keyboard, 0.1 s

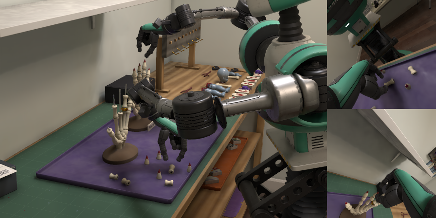R -61 342 1697, -29 92 26, -68 -39 62, 11, tips 15 29 124, 15 65 125, 6 44 74, -10 40 66, -21 39 60. L 43 592 1356, -3 100 3, -100 -3 4, 12, tips 15 -27 125, 15 -66 126, 6 -44 74, -10 -40 66, -21 -39 60. Base. Camera 644, 1 31 95, 100 -3 0

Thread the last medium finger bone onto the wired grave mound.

R> x1 L> f1
